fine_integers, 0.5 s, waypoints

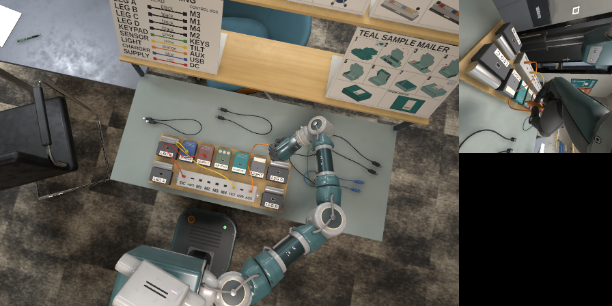R 534 -223 1020, 17 64 -75, -97 25 0, 0, tips 17 36 106, 19 56 108, 7 45 62, -10 43 56, -22 42 50. Base. Camera 296 -117 2155, 16 4 -99, 23 -97 -1
53415,-22304,101991,-15367,19873,5767,0,1721,3598,10593,1867,5639,10805,668,4475,6221,-1041,4298,5564,-2206,4171,5047,0,0,0

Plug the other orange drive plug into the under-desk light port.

47443,-19228,100077,-8099,19210,4969,51,2061,5880,9055,2352,3454,9173,671,4450,6234,-1063,4323,5554,-2128,4077,5109,-13,-17,3
